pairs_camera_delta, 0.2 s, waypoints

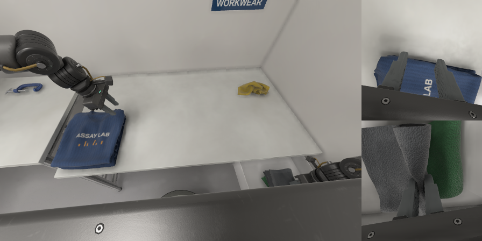R 584 325 680, -12 58 81, 99 0 15, 10. L -298 -55 588, 25 44 86, 0 89 -46, 41. Base. Head -5 55. Camera 1453, 0 -57 -82

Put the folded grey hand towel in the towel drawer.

R: position x=+5 y=+6 z=+9 rotation rx=+0.0 ry=-0.1 rz=+0.0 grip=-5 | L: position x=+0 y=+0 z=+0 | base forward=+0 left=+0 turn_left=+0.0 | head pan=+0.2 tilt=-0.1
